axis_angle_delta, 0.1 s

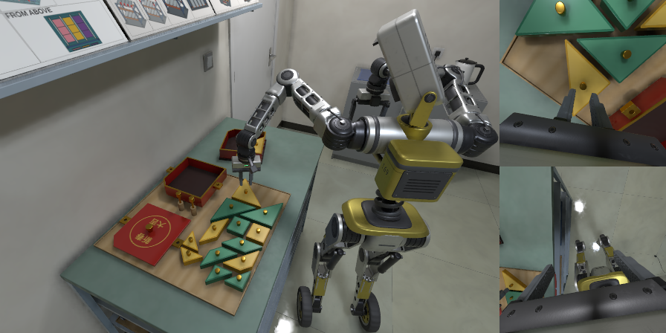R 274 52 1153, 0 0 -100, 0 -100 0, 110. L 85 533 937, 0 0 -100, -16 99 0, 27. Base. Camera -727 479 1664, 78 4 -62, 6 -100 2

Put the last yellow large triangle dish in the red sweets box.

right position: 0.0 0.0 0.0
left position: 0.0 0.2 -2.2; rotation: 0.60 -0.42 -0.68 0.1
base: 0.0 0.0 0.0
